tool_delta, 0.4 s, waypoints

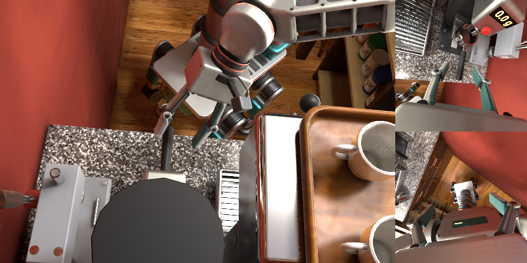R -19 506 719, 0 100 0, -67 0 74, 144. L 40 754 332, -38 84 -38, -92 -39 6, 70. Camera 936, 9 91 41, 100 -10 0

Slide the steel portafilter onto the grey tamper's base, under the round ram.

R500499500 L497497512489509493492
